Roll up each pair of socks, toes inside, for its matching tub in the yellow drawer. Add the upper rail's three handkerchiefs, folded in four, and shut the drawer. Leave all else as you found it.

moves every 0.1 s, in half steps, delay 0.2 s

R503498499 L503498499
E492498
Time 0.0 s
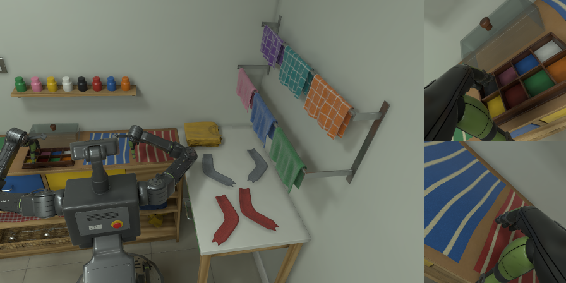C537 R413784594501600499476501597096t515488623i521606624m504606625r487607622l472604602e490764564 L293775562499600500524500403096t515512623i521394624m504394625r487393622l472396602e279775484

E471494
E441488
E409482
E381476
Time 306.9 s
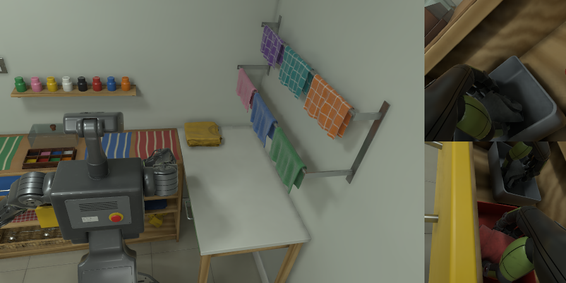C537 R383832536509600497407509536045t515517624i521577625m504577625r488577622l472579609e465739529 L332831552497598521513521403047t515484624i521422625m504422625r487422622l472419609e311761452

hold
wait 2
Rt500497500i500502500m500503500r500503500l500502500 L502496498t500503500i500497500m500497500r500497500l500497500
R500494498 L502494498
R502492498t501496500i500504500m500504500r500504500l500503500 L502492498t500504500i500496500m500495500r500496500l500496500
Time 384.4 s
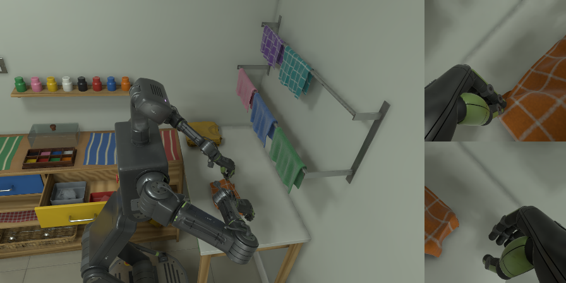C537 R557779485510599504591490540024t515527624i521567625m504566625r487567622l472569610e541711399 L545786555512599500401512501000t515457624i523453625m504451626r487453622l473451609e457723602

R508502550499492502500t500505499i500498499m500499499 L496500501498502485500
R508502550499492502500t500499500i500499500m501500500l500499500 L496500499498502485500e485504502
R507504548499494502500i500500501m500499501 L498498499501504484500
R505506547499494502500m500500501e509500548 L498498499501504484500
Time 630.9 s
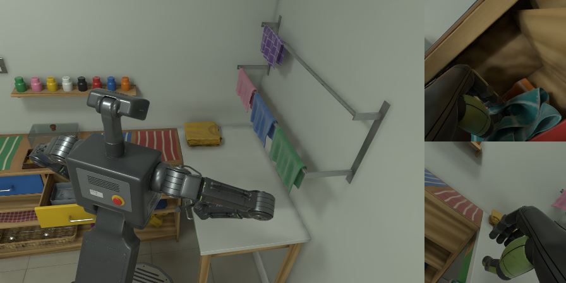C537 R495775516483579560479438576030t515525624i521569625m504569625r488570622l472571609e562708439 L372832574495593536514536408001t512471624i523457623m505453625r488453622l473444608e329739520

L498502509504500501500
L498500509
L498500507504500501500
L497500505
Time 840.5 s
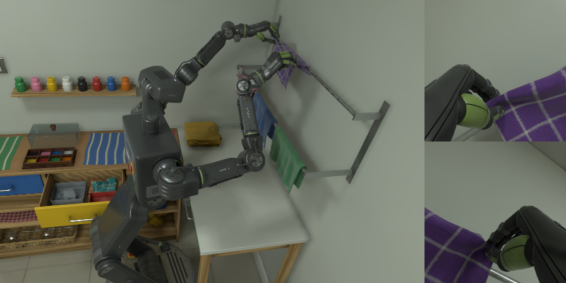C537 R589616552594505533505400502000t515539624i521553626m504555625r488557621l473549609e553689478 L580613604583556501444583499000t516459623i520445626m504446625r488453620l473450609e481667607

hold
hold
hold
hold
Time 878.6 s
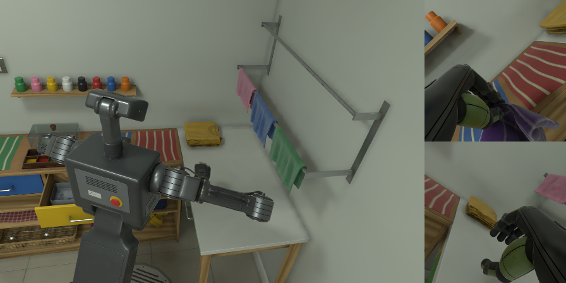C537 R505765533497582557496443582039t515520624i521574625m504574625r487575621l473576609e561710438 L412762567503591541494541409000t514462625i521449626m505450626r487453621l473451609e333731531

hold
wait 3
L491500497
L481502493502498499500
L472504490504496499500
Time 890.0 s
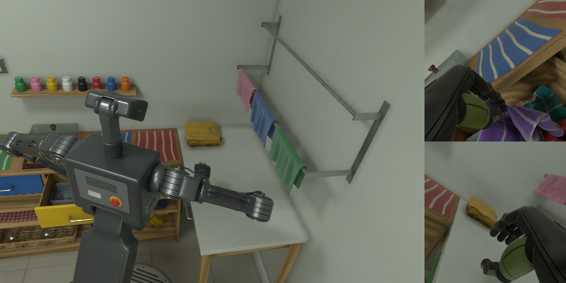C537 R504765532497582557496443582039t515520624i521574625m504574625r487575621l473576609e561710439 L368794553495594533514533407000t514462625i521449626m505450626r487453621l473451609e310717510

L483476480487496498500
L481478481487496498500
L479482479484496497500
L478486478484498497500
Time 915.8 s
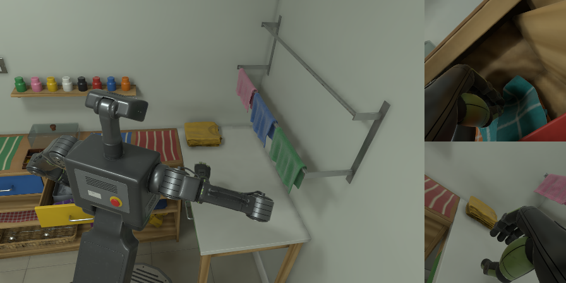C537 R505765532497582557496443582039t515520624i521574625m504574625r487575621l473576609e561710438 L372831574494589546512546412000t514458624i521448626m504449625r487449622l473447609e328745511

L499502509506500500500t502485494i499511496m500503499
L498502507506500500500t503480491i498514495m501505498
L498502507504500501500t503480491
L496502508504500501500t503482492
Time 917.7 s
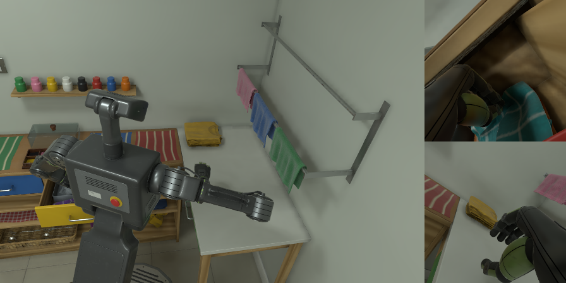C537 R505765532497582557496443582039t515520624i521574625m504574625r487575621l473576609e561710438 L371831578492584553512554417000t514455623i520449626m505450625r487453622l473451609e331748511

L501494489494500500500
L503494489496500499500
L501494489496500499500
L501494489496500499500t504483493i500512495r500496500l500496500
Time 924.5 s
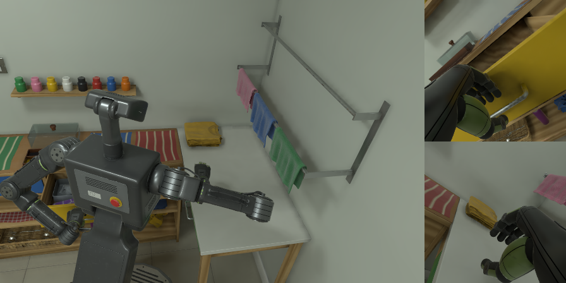C537 R505765532497582557496443582039t515520624i521574625m504574625r487575621l473576609e561710438 L369818498491588546517547413030t515476624i521431626m504430625r487430622l472428609e319745476

L499502503
L499508504
L498512507
L497514509
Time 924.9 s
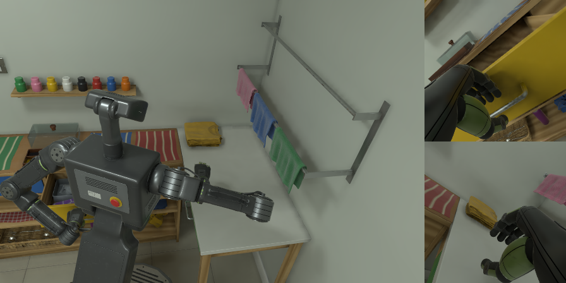C537 R505765532497582557496443582039t515520624i521574625m504574625r487575621l473576609e561710438 L369818498491588546517547413030t515476624i521431626m504430625r487430622l472428609e319746476

L497516511
L499516511
L497516511
L497514509
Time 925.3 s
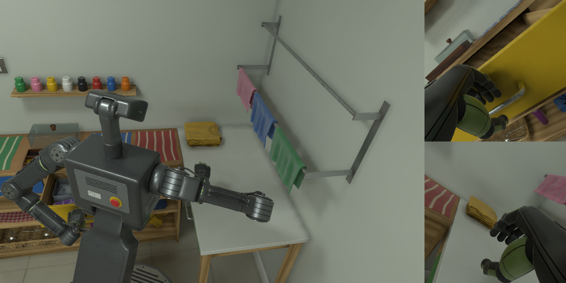C537 R504765532497582557496443582039t515520624i521574625m504574625r487575621l473576609e561710438 L368822500491588546517547413030t515476624i521431626m504430625r487430622l472428609e320747477

L498510507
L499506504
hold
hold
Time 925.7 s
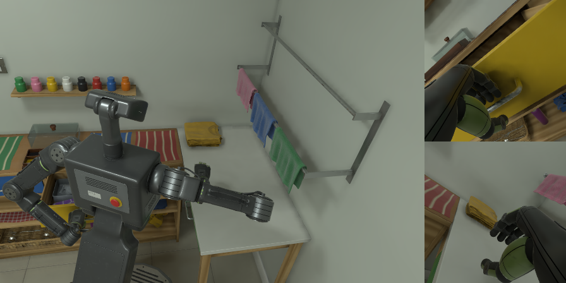C537 R504765532497582557496443582039t515520624i521574625m504574625r487575621l473576609e561710438 L368825502491588546517547413030t515476624i521431626m504430625r487430622l472428609e320748477

hold
Lt500495500i500506500m500505500r501506500l500505500
hold
Lt500495500i500506500m500505500r500506500l500505500
Lt500496500i500506500m500505500r500506500l500505500
Lt500496500i500501499m500505500r500506500l500505500
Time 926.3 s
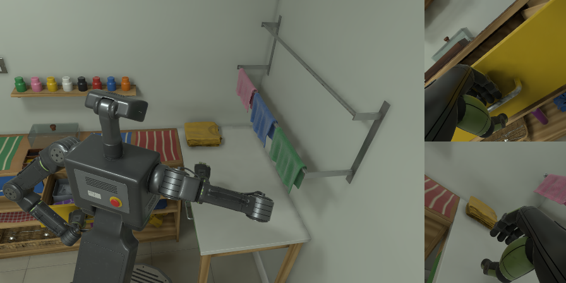C537 R504765532497582557496443582039t515520624i521574625m504574625r487575621l473576609e561710438 L368825502491588546517547413023t515472624i521435626m504434625r488435622l472432609e321748477

L500500500t500496500m501500500r500501500l500505500
Lt500496500m500498500l500505500
Lt500496500i500499500m500498500l500505500
Lt500496500i500499500l500505500
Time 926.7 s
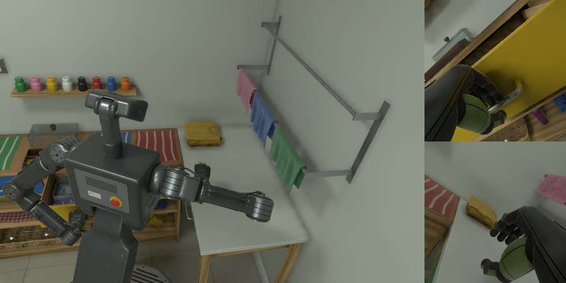C537 R505765532497582557496443582039t515520624i521574625m504574625r487575621l473576609e561710438 L368825502491588546517547413015t515467624i521437625m504438625r488439622l472438609e321748477

Lt500496500l500505500
Lt500496500i500499500l500504500
Lt500496500l500503500
Lt500496500i500499500
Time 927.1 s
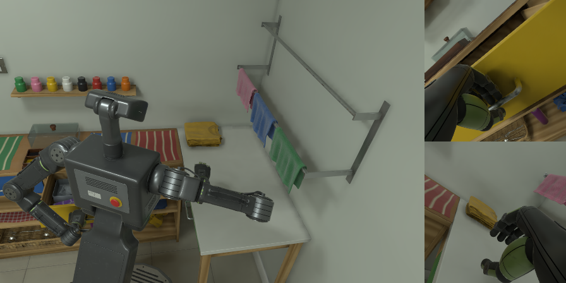C537 R504765532497582557496443582039t515520624i521574625m504574625r487575621l473576609e561710438 L368825502491588546517547413012t515463624i521436625m504436625r487438622l472444609e321748477

Lt500497499i500501500m500501500r500502499l500495500
Lt501487494i499507498m500504498r500503499l500492500
Lt503477489i499512496m500507497r500504499
Lt503475487i499512496m500507497r501505498
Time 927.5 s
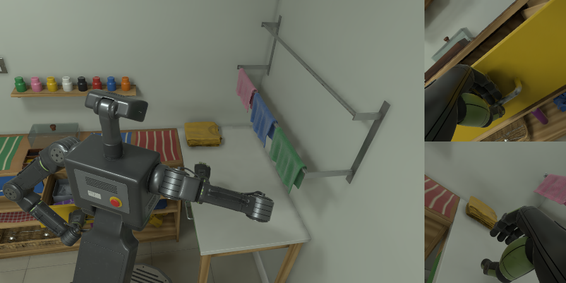C537 R505765532497582557496443582039t515520624i521574625m504574625r487575621l473576609e561710438 L368825502491588546517547413009t515460625i521435625m504436625r487438622l472446609e321748477

Lt503476488
hold
Lt503477489
Lr500504499
hold
hold
L499498503
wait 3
L499498504
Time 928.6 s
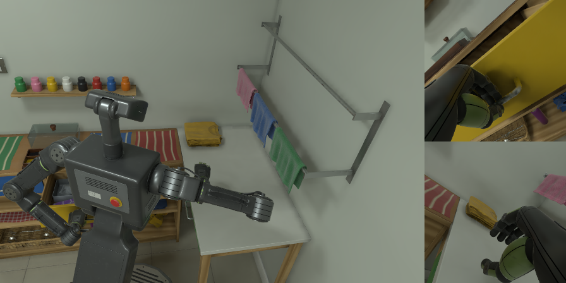C537 R505765532497582557496443582039t515520624i521574625m504574625r487575621l473576609e561710438 L368825502491588546517547413005t515457623i520438624m504438625r487439622l472439609e321748477

L497498511
L497498516
L495498518
L496498520
L495498525
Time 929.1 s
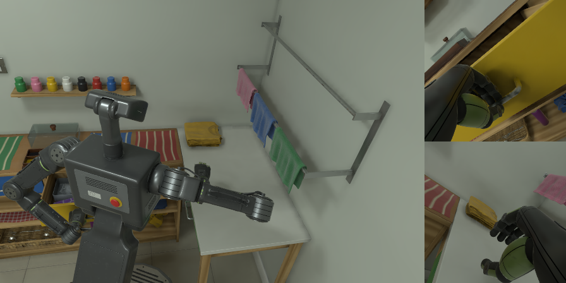C537 R505765532497582557496443582039t515520624i521574625m504574625r487575621l473576609e561710438 L368825504491588546516547413005t515457623i520438624m504438625r487439622l472439609e320747478

L496498527
L494498527
L495498529
L493498532
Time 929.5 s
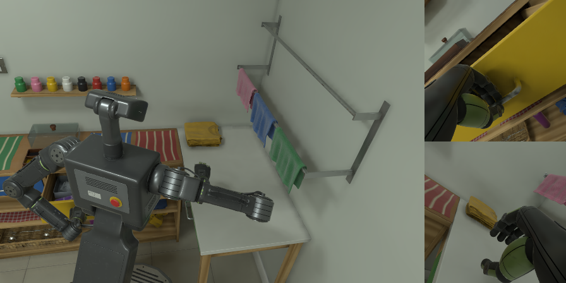C537 R504765532497582557496443582039t515520624i521574625m504574625r487575621l473576609e561710438 L367825509491588546516547413005t515457623i520438624m504438625r487439622l472439609e319746480

L494498533
L494498533
L493498536
L493498536
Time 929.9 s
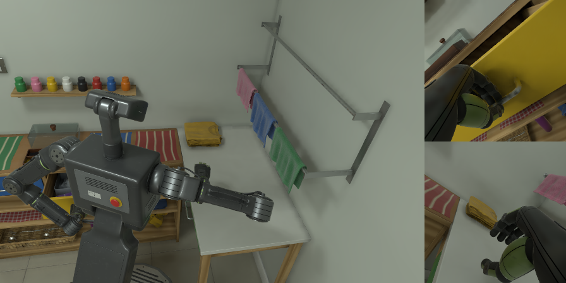C537 R504765532497582557496443582039t515520624i521574625m504574625r487575621l473576609e561710438 L365825516491588546517547413005t515457623i520438624m504438625r487439622l472439609e318745483

L493498538
L493498538
L493498538
L493498538
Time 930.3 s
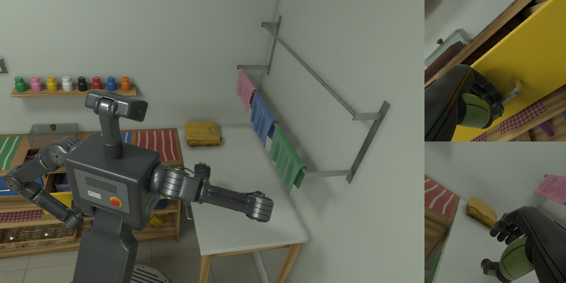C537 R504765532497582557496443582039t515520624i521574625m504574625r487575621l473576609e561710438 L364825524491588546516547413005t515457623i520438624m504438625r487439622l472439609e317743486

L493498538
L493498538
L494498540
L493498538
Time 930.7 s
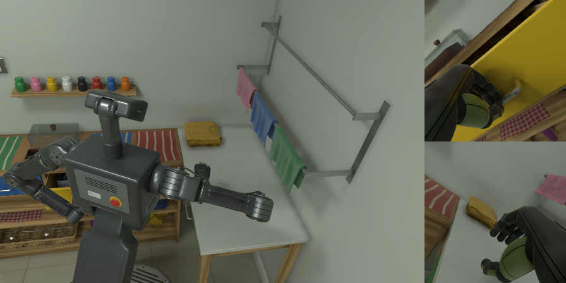C537 R504765532497582557496443582039t515520624i521574625m504574625r487575621l473576609e561710438 L362825532491588546516547413005t515457623i520438624m504438625r487439622l472439609e316742490

L493498536
L494498535
L494498535
L494498533
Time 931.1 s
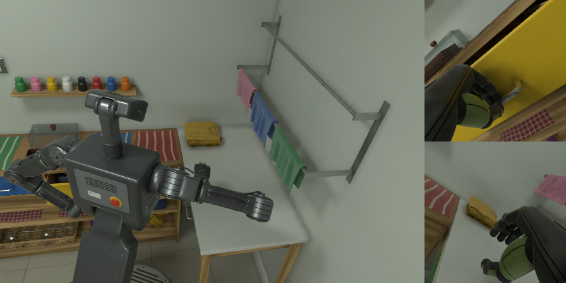C537 R504765532497582557496443582039t515520624i521574625m504574625r487575621l473576609e561710438 L361825540491588546516547413005t515457623i520438624m504438625r487439622l472439609e316740492

L495498531
L496498528
L496498527
L495498525
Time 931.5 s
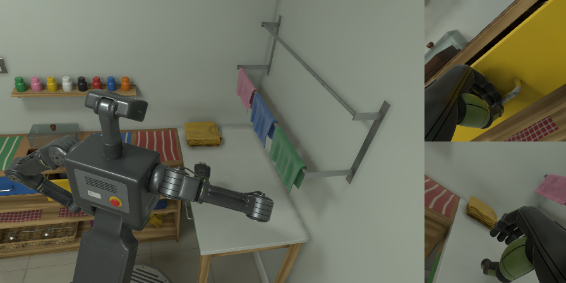C537 R504765532497582557496443582039t515520624i521574625m504574625r487575621l473576609e561710438 L359825547491588546516547413005t515457623i520438624m504438625r487439622l472439609e316739495

L497498522
L496498520
L498498520
L499498517
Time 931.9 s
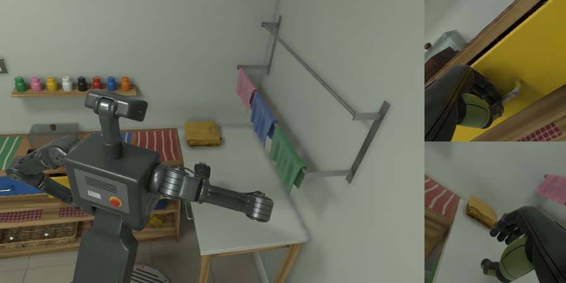C537 R504765532497582557496443582039t515520624i521574625m504574625r487575621l473576609e561710438 L358825552491588546516547413005t515457623i520438624m504438625r487439622l472439609e316739496

L499498511
hold
hold
hold
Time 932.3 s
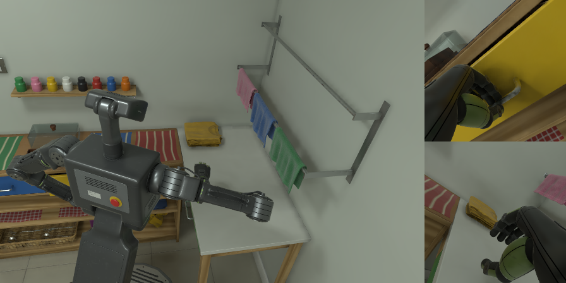C537 R504765532497582557496443582039t515520624i521574625m504574625r487575621l473576609e561710438 L358825555491588546516547413005t515457623i520438624m504438625r487439622l472439609e316739497

L501498502
L500498506
L499498509
L499498509
L499498509
L499498509
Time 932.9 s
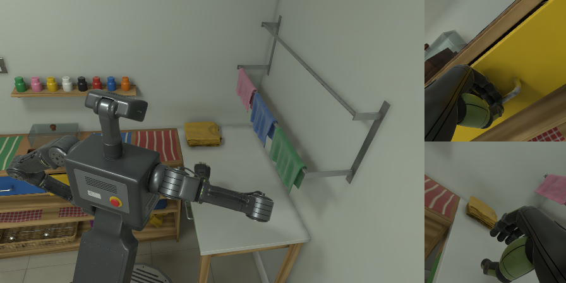C537 R504765532497582557496443582039t515520624i521574625m504574625r487575621l473576609e561710438 L357825556491588546516547413005t515457623i520438624m504438625r487439622l472439609e316739498

L499498509
L499498509
L499498509
L500498506
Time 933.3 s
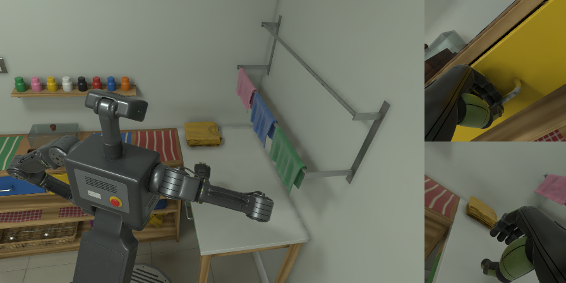C537 R504765532497582557496443582039t515520624i521574625m504574625r487575621l473576609e561710438 L357825558491588546516547413005t515457623i520438624m504438625r487439622l472439609e316738498

L503502497t502481491i500515495m501511496r501507498
L499504498500500500500t501493497i500513496m501510496
L499506498t500499500i500508498m501507498r500504499
Lt500501500i500501499m500502499r500501500
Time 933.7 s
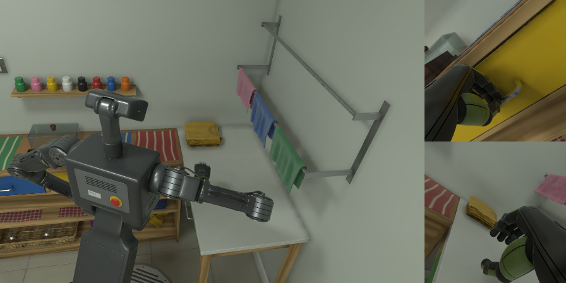C537 R505765532497582557496443582039t515520624i521574625m504574625r487575621l473576609e561710439 L357823561491588547516548414000t516448620i520438624m504437625r488439622l472439609e316738499

Lt500505501i500498500m499500500
hold
hold
Lt500501501m501500500
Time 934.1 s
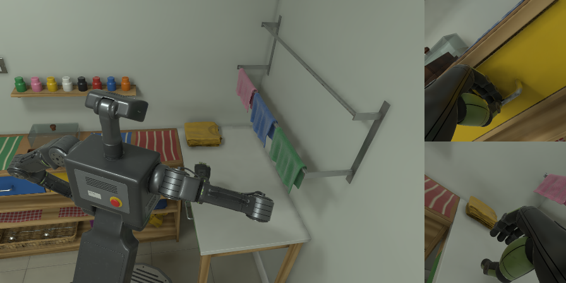C537 R505765532497582557496443582039t515520624i521574625m504574625r487575621l473576609e561710438 L357823561491587548516549414000t516451621i520439624m504439624r488441622l472439609e316738499

hold
hold
hold
hold
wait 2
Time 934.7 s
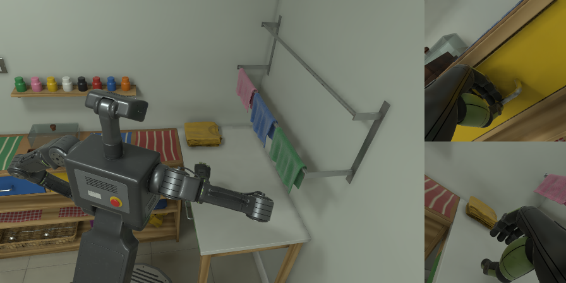C537 R505765532497582557496443582039t515520624i521574625m504574625r487575621l473576609e561710438 L357823561491587548516549414001t516454622i520437624m504438625r488440622l472439609e316738499

hold
Rt500498500i500501500m500501500r500501500l499502500 L499508496497500499500
Rt500497500i500503500m500503500r500503500l499503500 L499504496r500501500
Rt500494500i500505500m500505500r500505500l500505500 L499500496496500499500m500499500r500499500
Rl500504500 L499496496t500503500i500498500m500497500r500497500l500497500
Rt500495500i500505500m500505500r500505500l500505500 L501490496t500501500i500499500m500499500r500499500l500499500
L500484494t500505500i500497500m500498500r500496500l500496500
Rt500495500i500505500m501505500r500505500l500505500 L501480491t500515502i500493501m500495501r500493500l500492500
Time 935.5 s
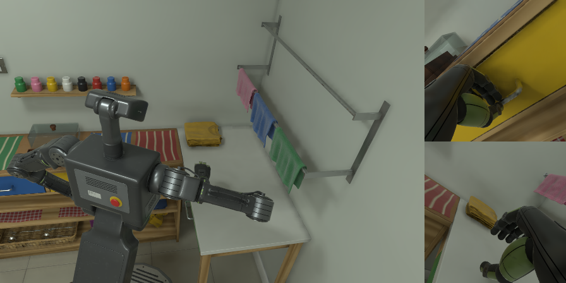C537 R504765532497582557496443582049t515515624i521578625m504579625r487579621l473581609e561710438 L356823561491588546516547413003t516454622i520437624m504436625r488439622l473438609e316737499

Rl500503500 L503476489t499518502i500492501m500494501r500491500l500491500
Rt500495500i500505500m500505500r500505500l500503500 L503474484i500496501m500497501r500495500
L505470475t500513501i500496500m500494500r500493500l500493500
Rt500496500i500504500m500504500r500504500l500504499 L505468469t500508500i500498500m500496500r500496500l500496500
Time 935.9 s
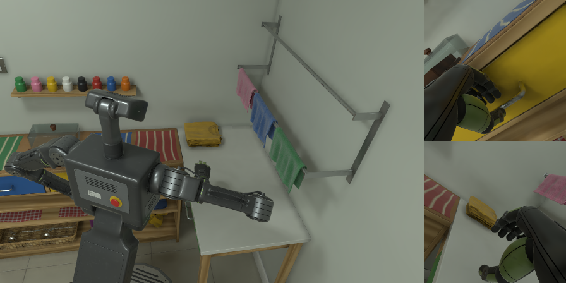C537 R504765532497582557496443582059t515510624i521584625m504584625r487584621l472587609e561710438 L357819559491588546517547413022t515468624i520430625m504431625r488432622l473430609e314735499

Rt500496500i500504500m500504500r500504500l500504499 L507468462t500510500i500493500m500492500r500492500l500492500
Rt500495500i499504500m500504500r500504500l500504499 L509466457t500505500i500496500m500496500r500496500l500496500
Rt500495500i499504500m500504500r500504500l500503499 L510466453t500509500i500491500m500491500r500491500l500493500
Rt500496500i500504500m500504500r500504500l500503499 L510464451t500505500i500496500m500496500r500496500
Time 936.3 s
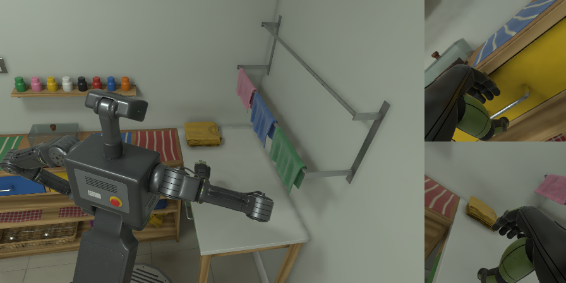C537 R504765532497582557496443582069t515505624i522589625m504589625r487589621l472592608e561710438 L358813553491588546517547413040t515480624i521426625m504425626r488425622l473423610e311731498

Rt500496500i500504500m500505500r500504500l500504498 L511464448t500510500i500491500m500491500r500491500l500491499
Rt500495500i500504500m500505500r500504500l500504498 L511466448t500505500i500496500m500496500r500496500l500496500
Rt500495500i500504500m500504500r500504500l500504498 L510466453t500510500i500490500m500490500r500490500l500491498
Rt500496500i500505500m500504500r500505500l499505498 L509466457t500504500i500496500m500496500r500496500l500499500
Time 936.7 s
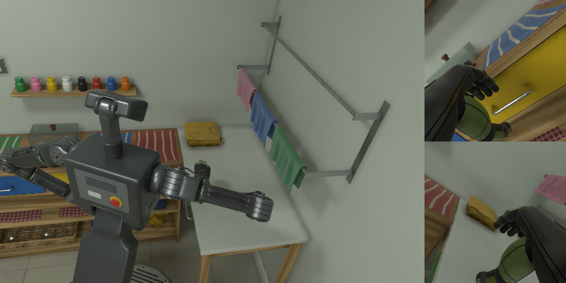C537 R504765532497582557496443582079t515500624i521594625m504594625r487595622l472595607e561710438 L360805542491588546517547413056t515489624i521417625m504417626r488417622l473415609e309727496

Rt500496500i500504500m500504500r500504500l499505498 L508468460t500510500i500490500m500490500r500490500l500492497
Rt500496500i500504500m500505500r500505500l499505497 L507472464t500506500i500495500m500495500r500495500l500495498
Rt500496500i500503500m500504500r500504500l500504498 L505474471t500510500i500492500m500490500r500490499l499491496
Rt500496499i500504499m500505500r500505500l500505497 L505478475i500494500r500494499
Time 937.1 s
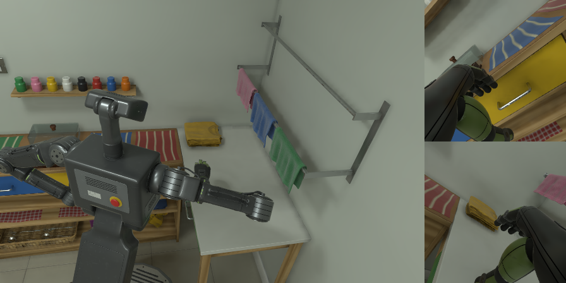C537 R504765532497582557496443582091t515494624i521600625m504600626r487600622l472599605e561710438 L362798532491588546517547413074t515498625i521408626m504409626r487408622l473408608e307725494

L505482482t501509498i500493499m500490499r500490500l500493496
L502486487i500494499r500494500
Lr500496500
L501498497m500499500
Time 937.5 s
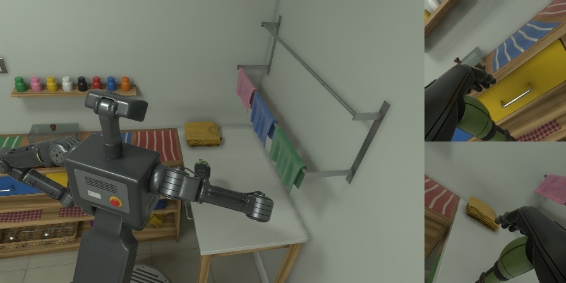C537 R504765532497582557496443582096t515488623i521605625m504605626r487606622l473602603e561710438 L363793527491588546517547413096t515509624i521399625m504398626r487397622l472399604e307724492

hold
hold
Ll499498499
hold
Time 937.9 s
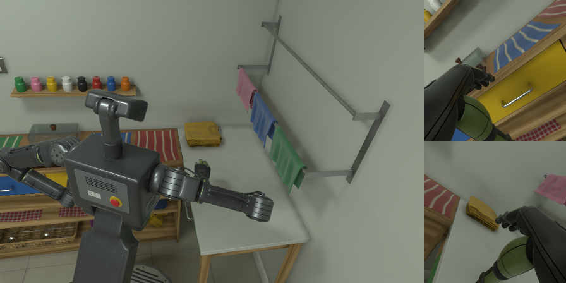C537 R504765532497582557496443582096t515488623i521606624m504606626r487607622l473603603e561710438 L363792526491588546517547413096t515513623i521394624m504394625r487393622l473398603e307724492

hold
R503500501 L500500500
hold
hold
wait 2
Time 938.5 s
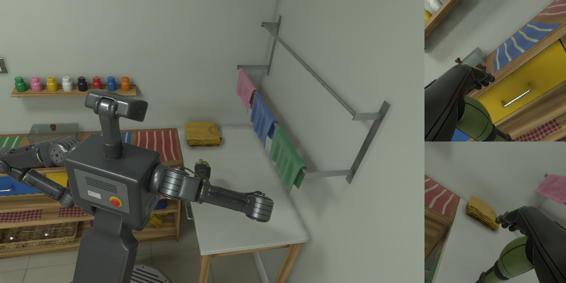C537 R505765532497582557496443582096t515488623i521606624m504606626r487607622l473603603e561710438 L363792526491588546517547413096t515513623i521394624m504394625r487393622l472396602e307724492

hold
hold
hold
hold
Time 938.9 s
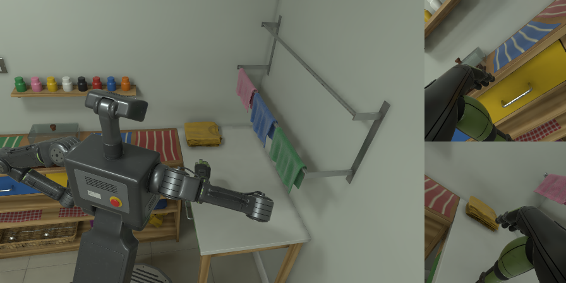C537 R505765532497582557496443582096t515488623i521606624m504606626r487607622l473603603e561710438 L363792526491588546517547413096t515513623i521394624m504394625r487393622l472396602e307724492

hold
hold
